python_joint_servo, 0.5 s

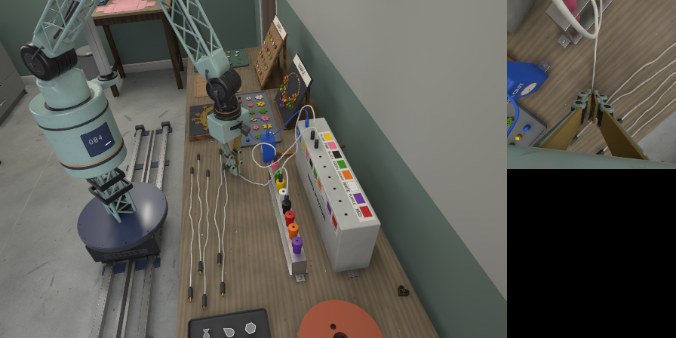R joints -15 48 108 0 25 -156, 751 197 25, 0 0 -100, -15 -99 0, 2. Torso joints 140. Camera 1434 -450 844, -51 55 -66, 77 63 -7
arm.servo_j([-0.266, 0.833, 1.879, 0.002, 0.430, -2.726])
arm.gripper.move(0.002)
torso.move(0.140)

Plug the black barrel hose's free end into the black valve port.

arm.servo_j([-0.276, 0.790, 1.894, 0.002, 0.458, -2.675])
arm.gripper.move(0.000)
